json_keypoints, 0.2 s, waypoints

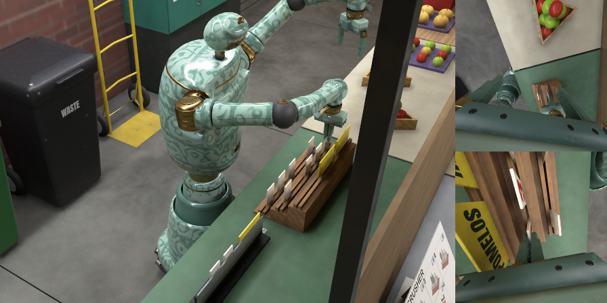R 495 82 131, -1 -1 -100, -98 17 0, 3. L 494 339 397, 0 0 -100, 78 -62 0, 110. Base. Camera 749 -1607 1297, -30 75 -60, 93 37 0
{"right": {"points": [495.2, 82.2, 250.9, 506.0, 79.5, 130.8, 483.0, 83.6, 130.9]}, "left": {"points": [493.3, 339.4, 517.3, 544.5, 298.7, 397.5, 443.0, 379.9, 397.1]}, "base": [0.0, 0.0, 0.000]}

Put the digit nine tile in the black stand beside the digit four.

{"right": {"points": [493.6, 75.1, 308.3, 502.9, 72.8, 188.2, 482.8, 76.4, 188.3]}, "left": {"points": [493.6, 339.2, 516.9, 544.4, 298.0, 397.1, 443.5, 380.0, 396.6]}, "base": [0.0, 0.2, 0.000]}
